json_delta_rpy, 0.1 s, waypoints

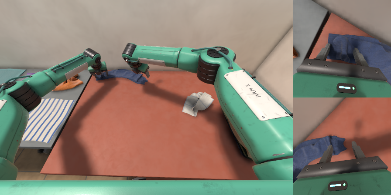R 760 18 903, 38 -28 -88, -59 -81 1, 59. L 831 331 839, 39 11 -91, 29 -96 1, 72. Base. Head 0 48. Camera 135 1 1371, 67 0 -75, 0 -100 0

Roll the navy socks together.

{"right": {"position": {"x": 0.5, "y": 0.2, "z": -0.6}, "rotation": {"roll": 0.0, "pitch": 0.1, "yaw": 0.0}}, "left": {"position": {"x": 0.3, "y": 0.5, "z": -1.9}, "rotation": {"roll": 0.3, "pitch": -0.1, "yaw": 0.0}}, "base": {"forward": 0.6, "left": -0.7, "turn_left": 0.0}, "head": {"pan": -0.9, "tilt": 0.0}}
